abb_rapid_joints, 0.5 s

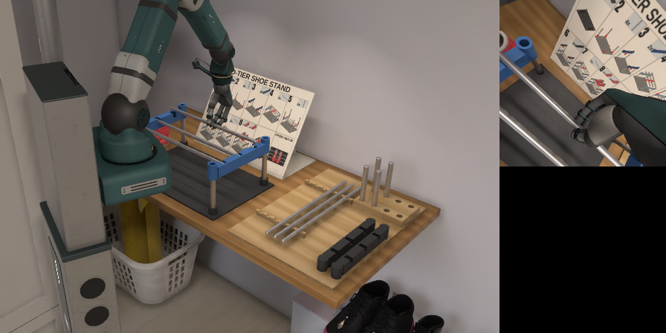R joints -34 31 108 42 14, 412 264 179, -57 -21 -80, 75 27 -60, 7, tips 15 36 124, 24 58 125, 6 58 125. Torso joints 698. Base. Camera -290 -1240 929, 43 76 -48, 88 -48 2
MoveAbsJ [-33.9,30.8,107.6,41.8,14.1], vmax, fine, tool0;
g_MoveTo 7.3;
Set_thumb [15.1,35.9,124.2];
Set_index [23.6,58.3,125.2];
Set_middle [5.9,58.0,125.4];
Set_torso [697.9];
Set_base [0.0,0.0,0.0];

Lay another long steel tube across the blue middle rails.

MoveAbsJ [-33.9,32.8,107.8,39.6,13.9], vmax, fine, tool0;
g_MoveTo 0.0;
Set_thumb [15.5,45.3,121.5];
Set_index [22.7,53.0,123.5];
Set_middle [5.6,52.5,123.1];
Set_base [0.2,0.0,0.0];
